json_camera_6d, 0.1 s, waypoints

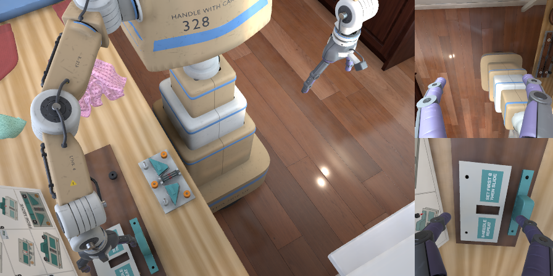R -249 302 966, 2 50 87, 87 -43 23, 111, tips 0 -64 146, 0 63 147. L 327 -165 1025, 1 50 87, -87 43 -24, 126, tips 0 75 146, 0 -74 147. Base. Camera 1778, -1 -50 -86
{"right": {"position": [-0.249, 0.302, 0.966], "rotation": [-0.493, -0.751, 0.438, 0.870, -0.435, 0.234], "gripper": 0.111, "thumb": [0.000, -0.064, 0.146], "index": [0.000, 0.063, 0.147]}, "left": {"position": [0.327, -0.165, 1.025], "rotation": [0.497, 0.748, -0.439, -0.868, 0.434, -0.242], "gripper": 0.126, "thumb": [0.000, 0.075, 0.146], "index": [0.000, -0.074, 0.147]}, "base": [0.000, 0.000, 0.000]}

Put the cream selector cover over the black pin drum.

{"right": {"position": [-0.250, 0.310, 0.974], "rotation": [-0.455, -0.766, 0.454, 0.890, -0.401, 0.216], "gripper": 0.112, "thumb": [0.000, -0.064, 0.146], "index": [0.000, 0.063, 0.147]}, "left": {"position": [0.327, -0.164, 1.025], "rotation": [0.497, 0.749, -0.439, -0.868, 0.433, -0.243], "gripper": 0.126, "thumb": [0.000, 0.075, 0.146], "index": [0.000, -0.074, 0.147]}, "base": [0.001, 0.000, 0.000]}
